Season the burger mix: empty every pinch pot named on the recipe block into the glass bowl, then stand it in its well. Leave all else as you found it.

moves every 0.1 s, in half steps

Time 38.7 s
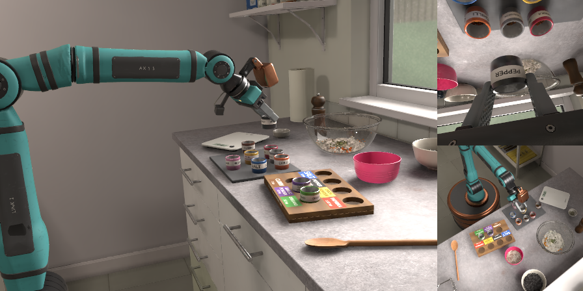C514 R536564570564571530457500590043

R611472574501482498500
R612478576501482498500
R611482577501482498500
R611484576501484498500
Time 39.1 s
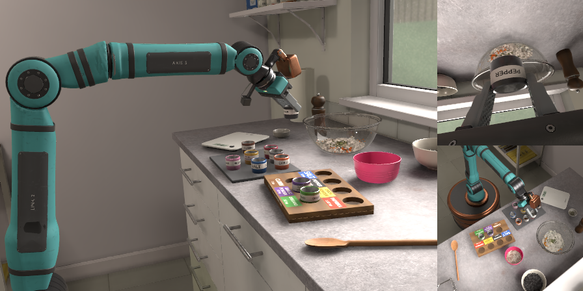C514 R554561582561571536449500586043

R610488577501484498500
R609490575501484498500
R600492570501484498500
R571494549
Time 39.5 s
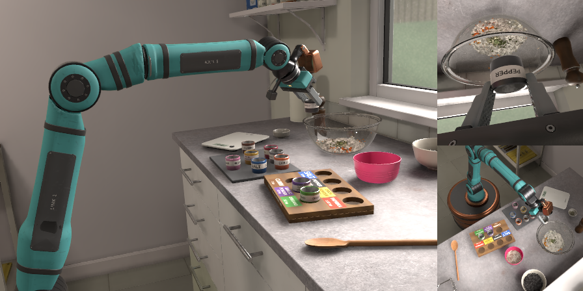C514 R572559594557571541441500581043

R537494527
hold
hold
R497498500500500500500
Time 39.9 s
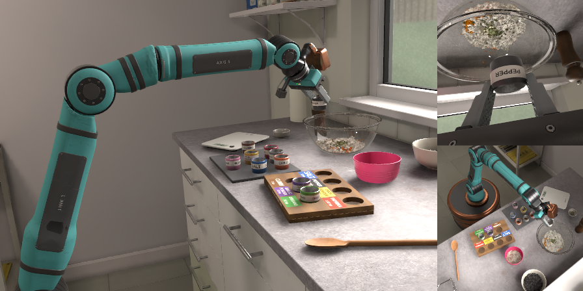C514 R577559598557570543439500580043

hold
R500498500508510506500
R502496501522526517500
R508496503542546531500
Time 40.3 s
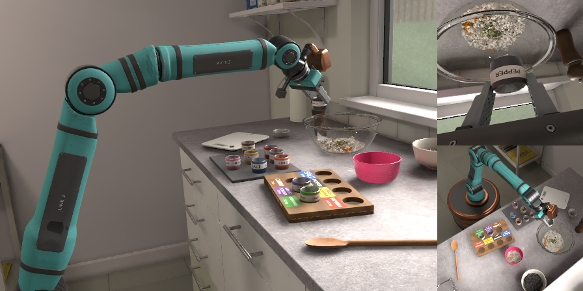C514 R578559598556571543443496582043

R514496507555562543500
R522494511567572552500
R527488513572578554500
R531486513575580558500
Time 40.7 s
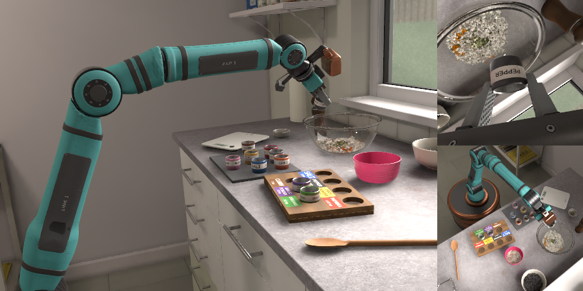C514 R581559599554570546482456588043

R536480516576580557500
R539476516579578558500
R543474519580576559500
R544472519583574559500
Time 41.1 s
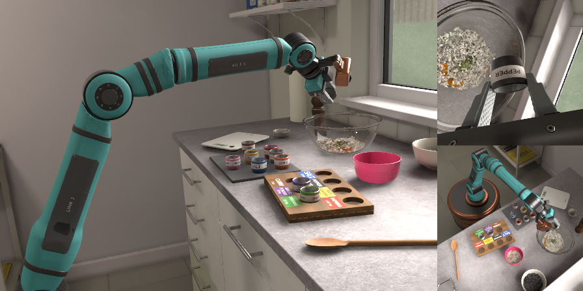C514 R587556602554566552535426558043

R545468519586570560500
R543464519590566559500
R540460519594560557500
R531456518600552556500
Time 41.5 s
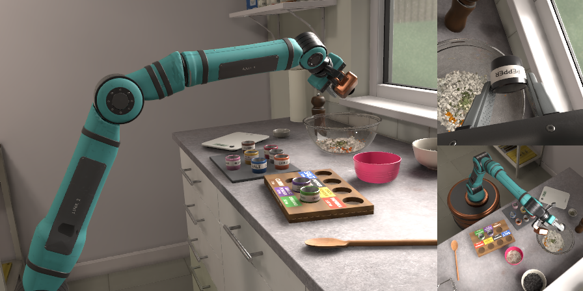C514 R595551605555556562572430500043

R518454514604544554500
R508454511605534547500
R500458506599526535500
R500464504594518523500
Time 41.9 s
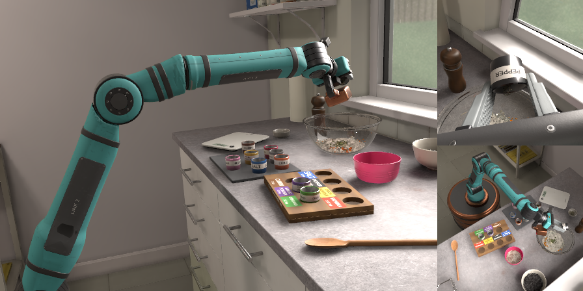C514 R598544607557532576581467452043

R499472503584512509500
R500474500575506498500
R498480497559502490500
R498486497537502490500
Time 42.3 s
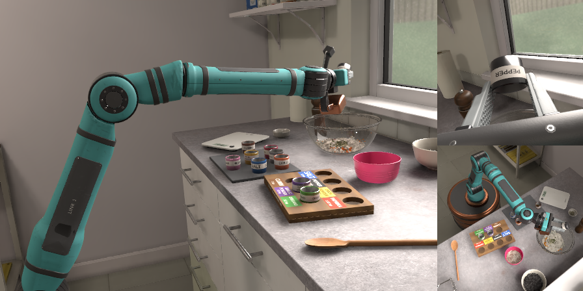C514 R598541607560499580580493440043

hold
hold
hold
hold
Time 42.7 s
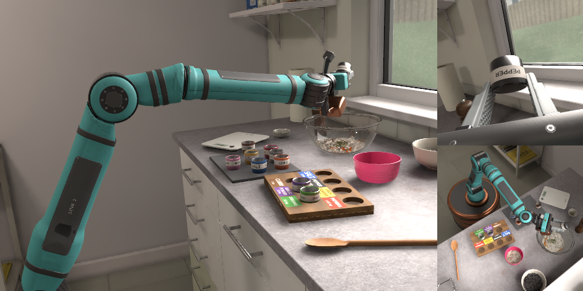C514 R598540607561491579579496439043

R498496501501500502500
hold
R492498486490500497500
R480504455466502489500
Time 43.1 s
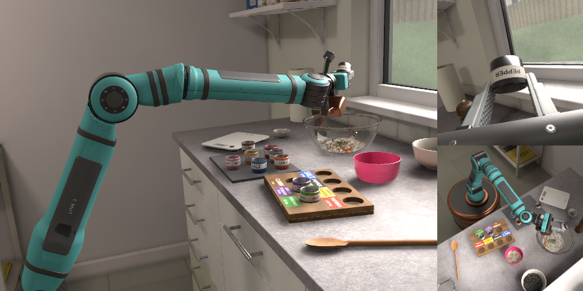C514 R598540607561492579579496439043

R468508419440502478500
R458512393416502464500
R455518383402500455500
R457522380395496447500
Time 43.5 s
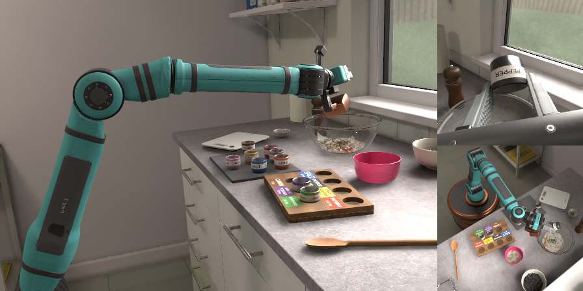C514 R593542592562512578575460447043

R458524383392492442500
R460526386391488442500
R460528389391482441500
R461530391389478443500
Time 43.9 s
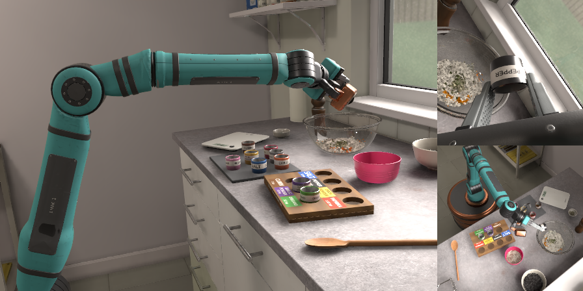C514 R586547574566535566556418488043

R461534392389474447500
R461536389389470451500
R462538387388468456500
R459542384386466460500
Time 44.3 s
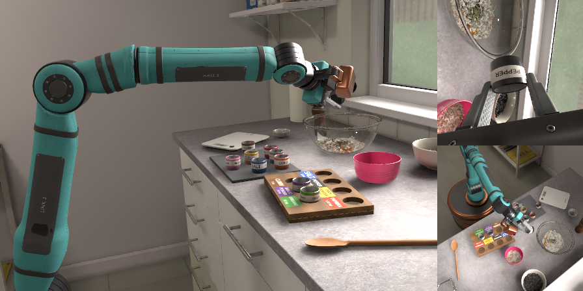C514 R581553556569552550528417548043

R458550379385466469500
R455560372385468478500
R454568368389474487500
R456576372401484494500
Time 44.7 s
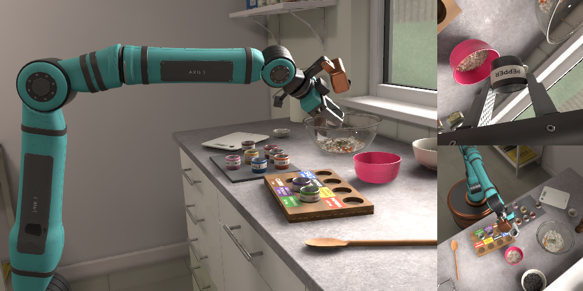C514 R574562535572565525505460592043

R458578386420494500500
R466580405444504503500
R473580426464508505500
R481580450
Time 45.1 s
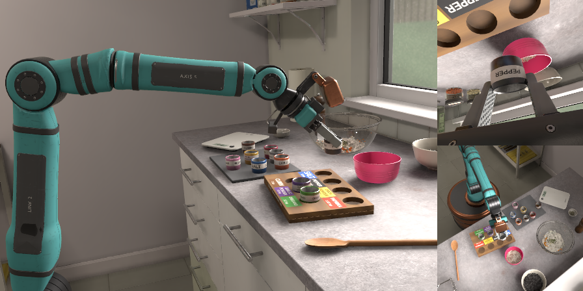C514 R569575518571570500503497600043

R487578472
R491570488
R494552498
R496530500
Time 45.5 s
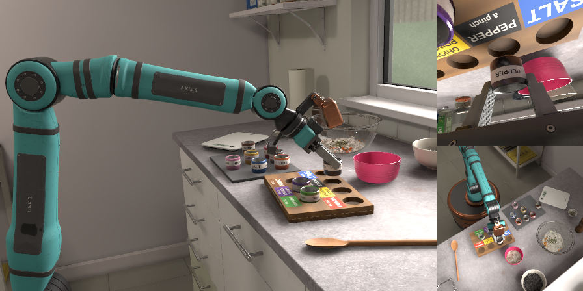C514 R567587515570571496505500600043

hold
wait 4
R496496502
hold
hold
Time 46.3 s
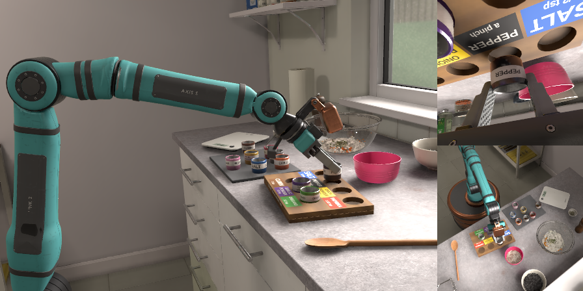C514 R567589515570571497505500600043

hold
R498504502
R498512500
R498520500
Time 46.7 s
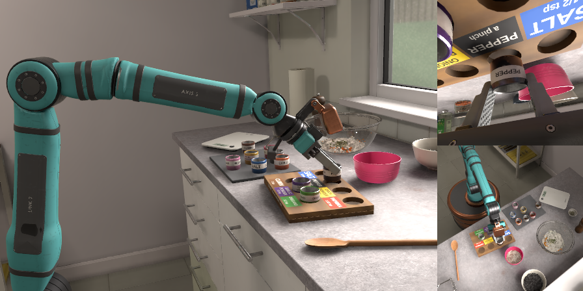C514 R567590515570571497505500600043

R496522500
R496520500
R496516500
hold
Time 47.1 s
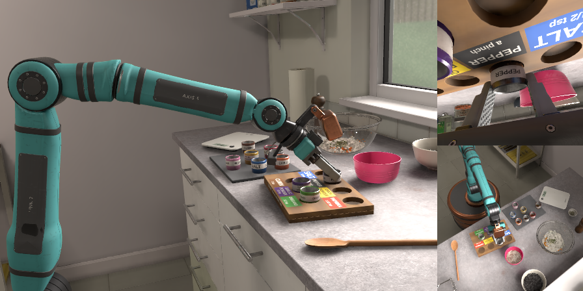C514 R567594515570571497505500600043

R498502500
hold
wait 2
R498498502500500500517
hold
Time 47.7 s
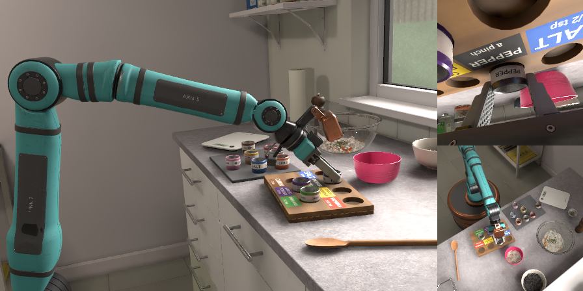C514 R567594515570571497505500600054

hold
hold
R496494500
R496478500
R496462502
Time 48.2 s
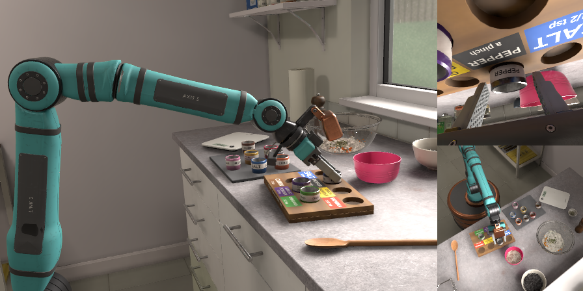C514 R567594515570571497505500600060

R489444513
R477438527500498498500
R459442552500492498500
R443452573500484500500
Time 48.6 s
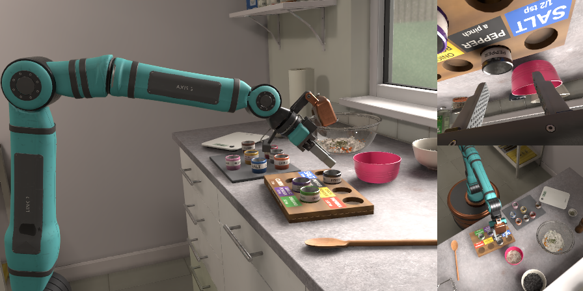C514 R564584520571571498503500600060

R428466593500478500500
R418476608500476500500
R412486613500474500500
R412490616500474500500
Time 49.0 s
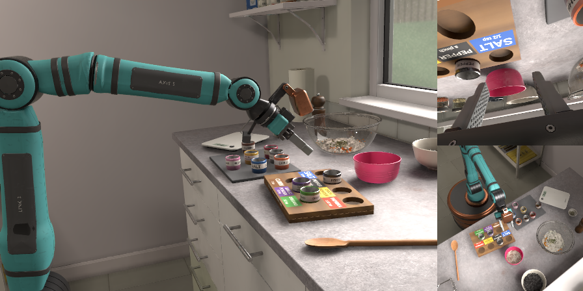C514 R551581537571571507490500599060

R412496617500474500500
R411500618500474500500
R411506618500474500500
R410510617502472500500
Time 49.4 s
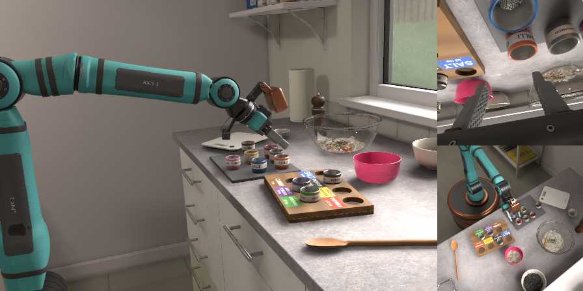C514 R537581555569570516476501597060

R413514613502474500500
R415516610502474501500
R421518601502476501500
R432522589501478503500
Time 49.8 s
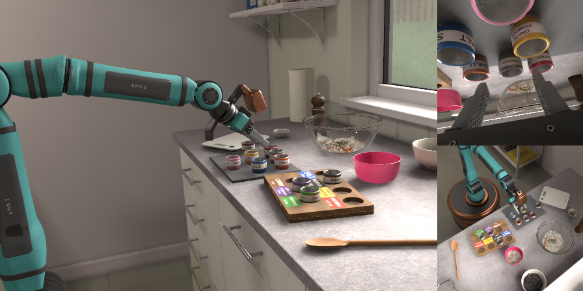C514 R524584573566570526463501593060

R453516561
hold
R489502510500496500500
hold
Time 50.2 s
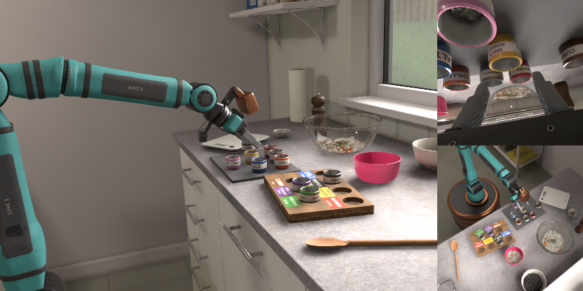C514 R520586579564571529458500591060

hold
hold
R500512500
R498528499
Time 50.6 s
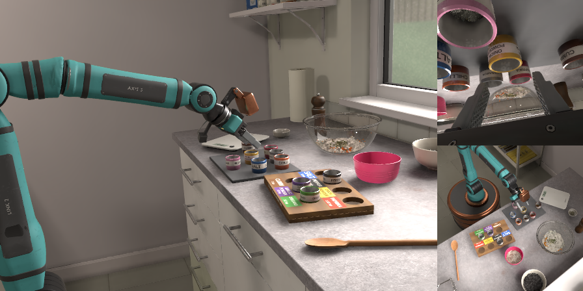C514 R520587579564571529458500591060

R498542499
R498544499
R498532499
hold
